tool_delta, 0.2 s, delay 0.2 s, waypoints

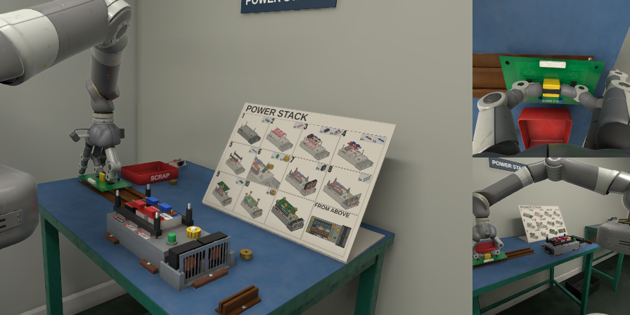R -393 365 1144, 0 100 0, -68 0 73, 27, tips 0 -26 157, 30 107 171, 0 24 159, -30 109 170. Base. Camera 391, 1 24 97, 100 -6 0

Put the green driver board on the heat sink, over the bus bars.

R506479460500500500485t500511495i500498501m500482492r500494504 B500500500
